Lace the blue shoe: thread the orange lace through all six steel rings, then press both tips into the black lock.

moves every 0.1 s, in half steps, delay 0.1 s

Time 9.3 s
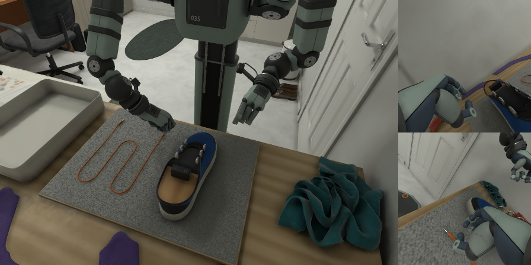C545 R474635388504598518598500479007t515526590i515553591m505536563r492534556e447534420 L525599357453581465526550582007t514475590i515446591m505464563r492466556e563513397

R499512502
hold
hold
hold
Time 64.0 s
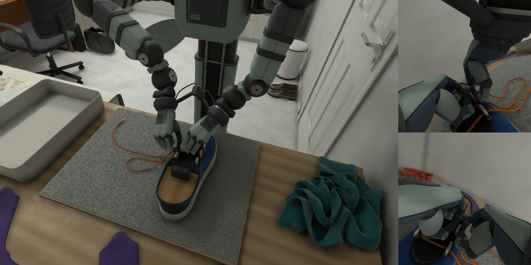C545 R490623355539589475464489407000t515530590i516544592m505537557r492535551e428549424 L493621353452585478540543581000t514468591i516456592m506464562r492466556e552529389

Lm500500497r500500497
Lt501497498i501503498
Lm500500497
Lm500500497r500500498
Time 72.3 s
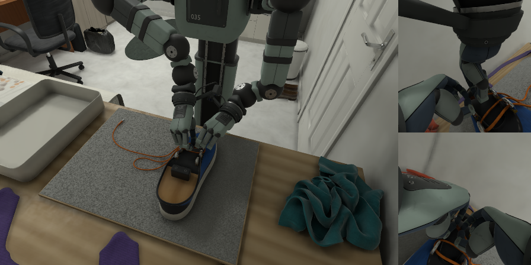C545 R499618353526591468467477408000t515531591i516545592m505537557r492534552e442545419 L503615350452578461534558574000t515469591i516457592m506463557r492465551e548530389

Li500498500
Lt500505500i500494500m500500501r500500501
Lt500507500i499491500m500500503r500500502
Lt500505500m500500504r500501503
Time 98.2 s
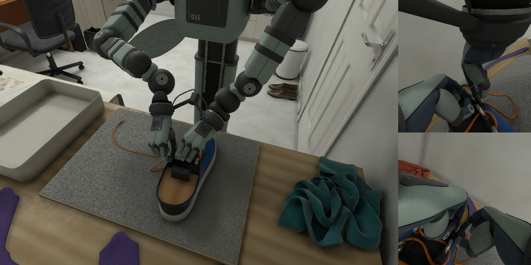C545 R486622347532592478466489407000t515532590i516545592m506537558r492535551e429583431 L490620345454585475534543583000t514469590i516457592m505464561r492466554e557530388

Rt500501500i500499500 Lm500500498r500500498
Rt500499500i500501500 Lm500500498
Lt500497498i500503498r500499498
Rt500499500i500501500
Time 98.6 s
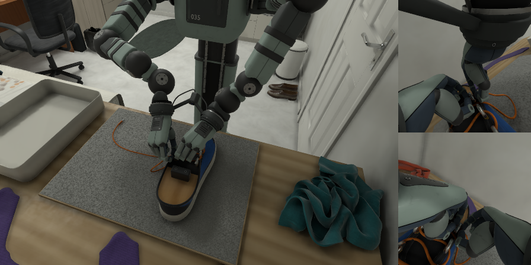C545 R486622347532592478466489407000t514531591i516546592m506537558r492535551e429583431 L490620345454585475534543583000t515469591i516457592m505464559r492466552e557530388

Rt500498500i500502500
Rt500497500i500503500
Rt500494500i499507500m500500501r500500501
Rm500500503r500499503
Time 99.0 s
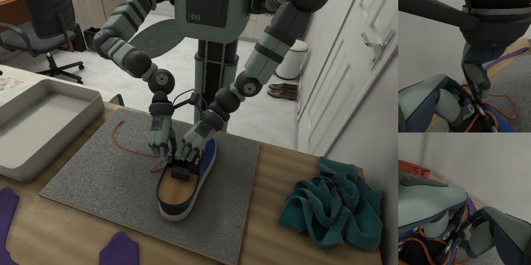C545 R486622347532592478466489407000t514529591i516548592m506537558r492535551e429583431 L490620345454585475534543583000t515469591i516457592m505464558r492465551e557530388

Rt500498500m500500504r500499504
hold
Rr500500502
hold
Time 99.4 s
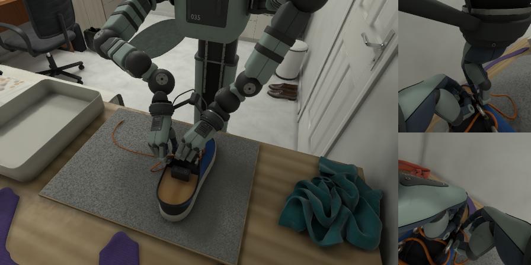C545 R486622347532592478466489407007t514526591i515553592m506537561r492534555e429583431 L490620345454585475534543583000t515469591i516457592m505464558r492465551e557530388

Rm500500501
L502498501498500499500
L506494500495502495500
R501496502 L513490499492502492500
R501486502 L517486498487504488500
R501474502e505498495 L521484497485506488500
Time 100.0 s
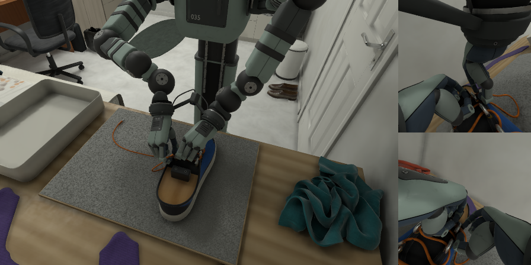C545 R486621347532592478466489407007t514526591i515554592m506537562r492534555e429583431 L492619344457586472536545582000t515469591i516457592m505464558r492465551e557529389

R508464500496500501500 L524482496487504495500
R519462499493500504500 L524482496491504504500
R530466497490500508500 L524486494495504511500
R539478494488500507500 L522490495497502518500
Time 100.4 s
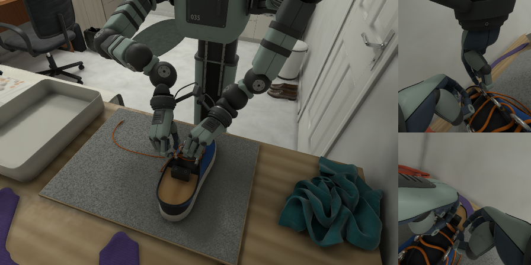C545 R488615346531592475466486407007t514526591i515554592m506537562r492534555e431581429 L496615343459585466541551576000t515469591i516457592m505464558r492465551e558526389

R537492491488500507500 L517492496500502523500
R529502493490500506500 L513496499500502523500
R516510496 L508498500500500516500
R502514499 L504498501500500508500
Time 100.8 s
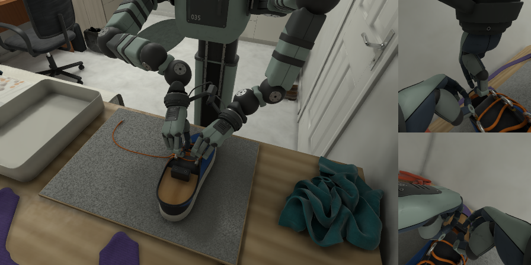C545 R496613344526591468467477408007t514526591i515554592m506537562r492534555e435579426 L500614341446577466534557575000t515469591i516457592m505464558r492465551e563532387

R500508500498500499500 L499498504501500504500
R498504501 L499498504
hold
hold
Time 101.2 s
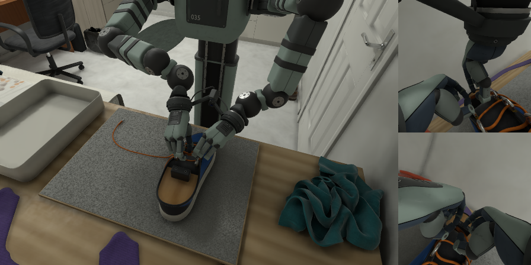C545 R496615343526591467467476409007t514526591i515554592m506537562r492534555e435579426 L500614341443575466532558575000t515469591i516457592m505464558r492465551e564534387

hold
hold
hold
R501498504t500502500i500496499
R501500504t500504500i500494500
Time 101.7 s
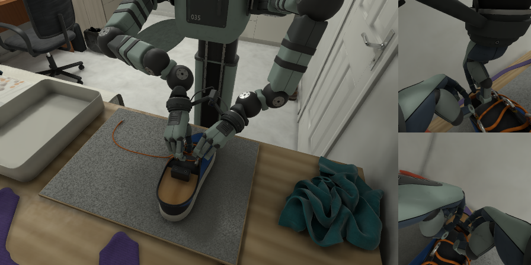C545 R496615343526591467467476409007t514526591i515554592m506537562r492534555e435579426 L500613341443575466532558575000t515469591i516457592m505464558r492465551e564534387

hold
Rt500503500i500495500
R499498502t500502500i501494499
Rt500502500i501494499
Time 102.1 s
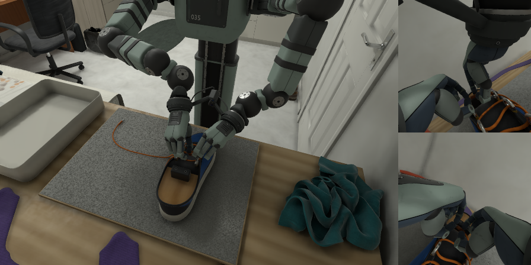C545 R496615343526591467467476409000t514530591i515547592m506537562r492534555e435579426 L500613341443575466532558575000t515469591i516457592m505464558r492465551e564534387

Rt500503500
Rt500501499i500499499m500500499
Rt500502498i500499498m500500498r500500498
Rt501504498i501497498m500500497
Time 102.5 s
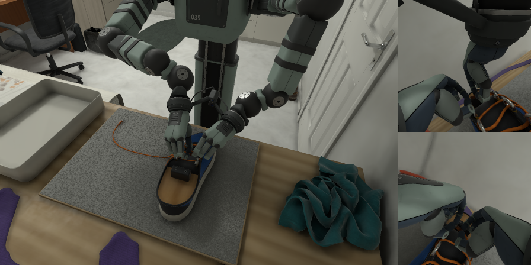C545 R496615343526591467467476409000t514530591i516545592m506537562r492534555e435579426 L500613341443575466532558575000t514469591i516457592m505464558r492465551e564534387

Rr500500497
Rt501503499m500500497
Lt500498499
Lt500499500i500501500
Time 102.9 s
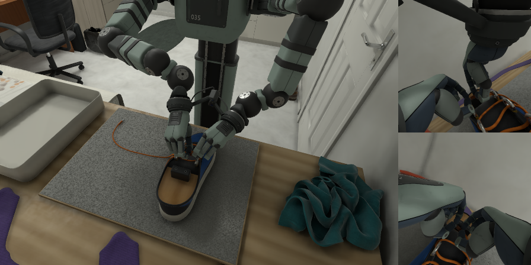C545 R497615343526591467467476409000t515531590i516544592m506537559r492534552e435579426 L501613341443575466532558575000t514469590i516457592m505464558r492465551e564534387

Rr500501499 Lt500501500i500499500
hold
Lt500502500
Li500498500
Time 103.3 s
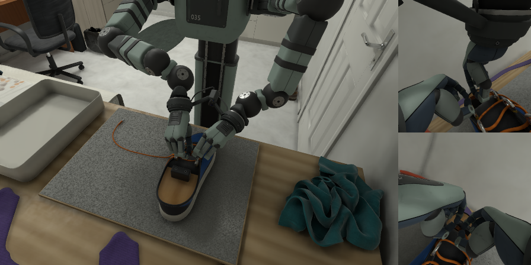C545 R497615343526591467467476409000t515531590i516544592m506537558r492535551e435579426 L500613341443575466532558575000t514470591i516457592m505464558r492465551e564534387

Lt500504500i499496500
Lt500506500i499491500m500500502r500501502
Li499491500r500501503
Lt500503500m500501503r500501504
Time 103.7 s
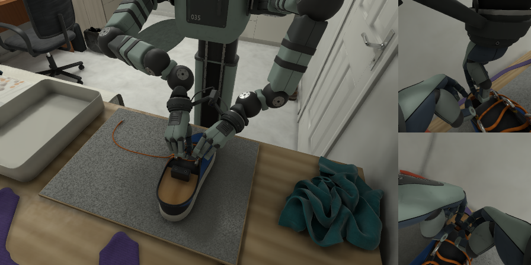C545 R497615343526591467467476409000t515531591i516544592m506537558r492535551e435579426 L500613341443575466532558575004t514474591i515451592m505464558r492466551e564534387

Lt501500500m500500502
Lt500499500m500499503r500500502
Lm500499502
hold
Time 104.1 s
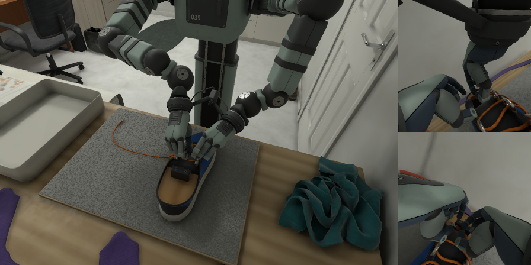C545 R497615343526591467467476409000t515531590i516544592m506537558r492535551e435579426 L500613341443575466532558575008t515475591i515446592m505464561r492466555e564534387

hold
L506498502499502502500
L515496500500504506500
R497500503500502506500 L523498498499504512500
R493502504500502515500 L526500496498506516500
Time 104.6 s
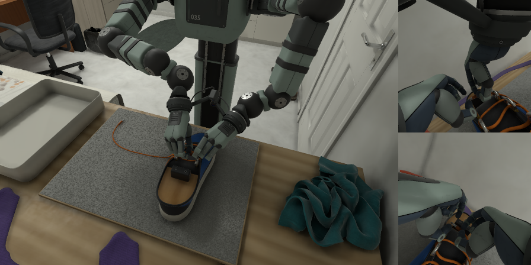C545 R496615343526591467467476409000t515531591i516544592m506537558r492535551e435579426 L502613341441574467532558575008t514475591i515446592m505463562r492466555e565535387

R490506506502504523500 L518510501498508516500
R490508508502504525500 L510518503498508516500
R492512506496504524500 L503520505498506514500
R497516503491502518500 L498518506499504512500
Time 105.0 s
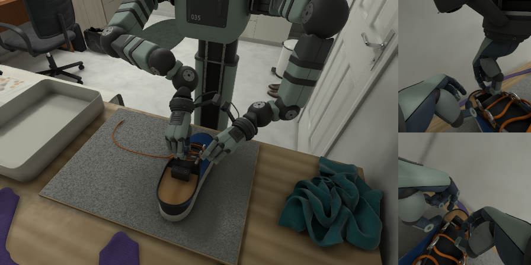C545 R494617344511594467469472409000t515531590i516544592m506537558r492535551e438578425 L506615341431566469528563573008t514475591i515446592m505463562r492466555e569544385

R499512504493500513500 L498510506498504508500
R499504504497500505500 L499504504499502504500
hold
R499500502
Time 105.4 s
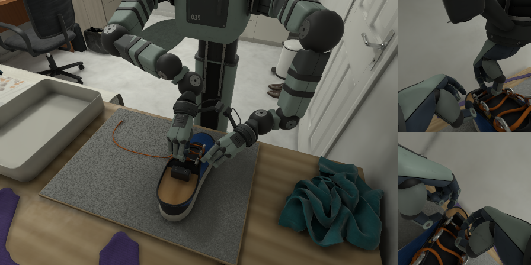C545 R494620344502593463471465411000t515531591i516544592m506537558r492535551e439576424 L505618341427562471526565571008t514475591i515446592m505463562r492466555e570550385

hold
hold
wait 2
L497498503
hold
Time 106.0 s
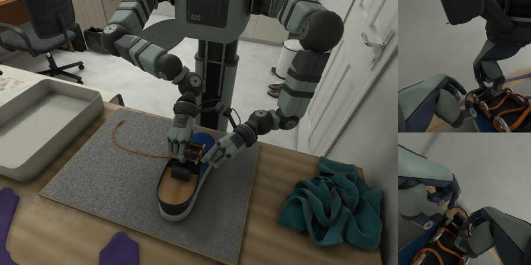C545 R494620344502593463471465411000t515531591i516544592m506537558r492535551e439576424 L505618341427561471526565571008t514475591i515446592m505463562r492466555e570550385

hold
L499498504
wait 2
R506500502496498493500 L496502501
R510500501493498486500 L492504500
R511500499493498486500 L489506501
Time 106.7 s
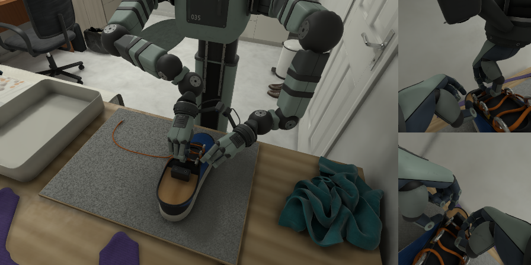C545 R494620344503593463471465411000t515531591i516544592m506537558r492535551e439576424 L505618341427561471526565571008t514475591i515446592m505463562r492466555e570550385

R513500497495496488500 L491504502
R515500498e504502499 L494502500
R515498498499500496500e511506499
R510498501e509504498
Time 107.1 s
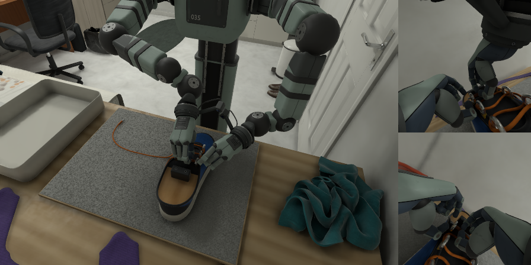C545 R498620343512590459470464412000t515531591i516544592m506537558r492535551e438575424 L503619340427561471526565571008t514475591i515446592m505463562r492466555e568552385

R504498501
hold
hold
hold
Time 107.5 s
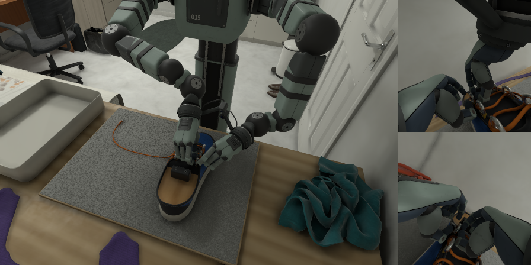C545 R500621342513590459469465412000t515531591i516544592m506537558r492535551e439576424 L503619340427561471526565571008t514475591i515446592m505463562r492466555e568552385

Lt500497500i500504500
L499500502t500496500i500505500
Lt500496500i500505500
Li501506500
Li501506500
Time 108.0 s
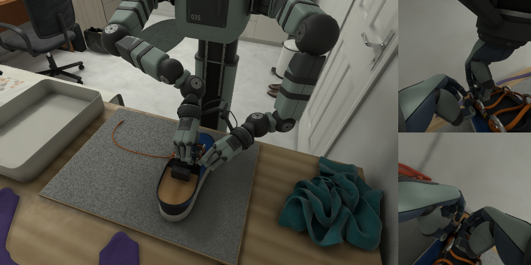C545 R500621342513590459469465412000t515531591i516544592m506537558r492535551e439576424 L503620340427561471526565571002t514471591i515451592m505463562r492466555e568552385

Lt500498500i501506500
Lt500497500i500504499
Lt500496500
Lt500496500
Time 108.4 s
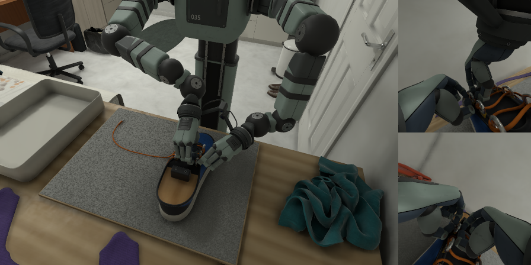C545 R500620342513590459469465412000t515531591i516544592m506537558r492535551e439576424 L503620340427561471526565571000t514469591i516457592m505463562r492466555e568552385

Lt500500499i500501499
Lt501498498i501504498m500500499r500500499
Lm500500497r500500498
hold
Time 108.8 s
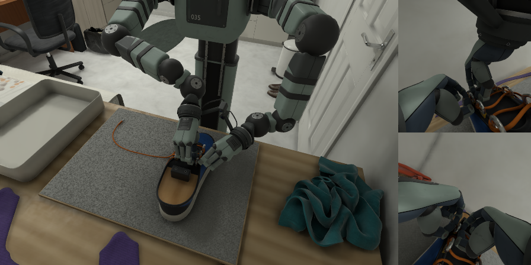C545 R500621342513590459469465412000t515531591i516544592m506537558r492535551e439576424 L503620340427561471526565571000t515469590i516457592m505463562r492466555e568552385

Lm500500497r500500498
Lt500498499m500500497r500500498
hold
Lr500499498
hold
